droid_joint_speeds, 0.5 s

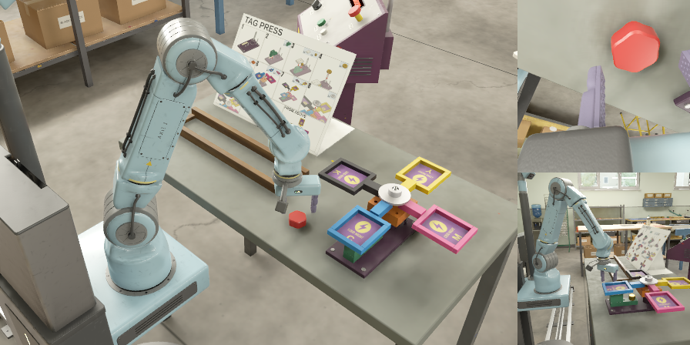R joints 34 17 5 130 -12 38 -85, 373 -181 48, 0 0 -100, 73 -68 0, 61. Torso joints 453. Base. Camera -394 -836 952, 56 55 -62, 70 -72 0

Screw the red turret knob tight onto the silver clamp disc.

[-0.02, 0.16, -0.02, 0.03, 0.03, -0.23, 0.10, 0.27, 0.000, 0.000, 0.000, 0.000]
